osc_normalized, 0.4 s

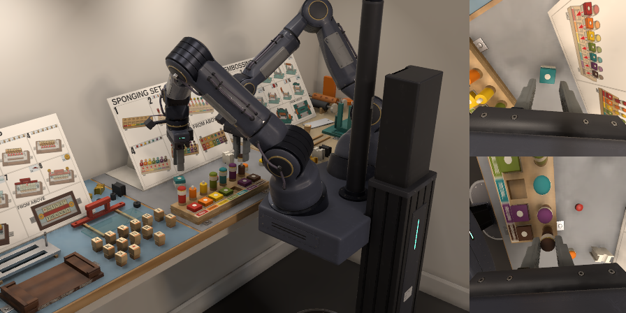R 350 47 92, 0 0 -100, 100 0 0, 24. L 477 195 75, 0 0 -100, 86 -50 0, 39. Base. Camera -777 1362 840, 61 -69 -40, -75 -66 1

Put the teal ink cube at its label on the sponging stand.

[0.001, 0.001, -0.098, -0.020, 0.003, 0.013, 1.00, 0.000, -0.003, -0.223, 0.000, 0.000, 0.000, 0.29, 0.000, 0.000, 0.000]
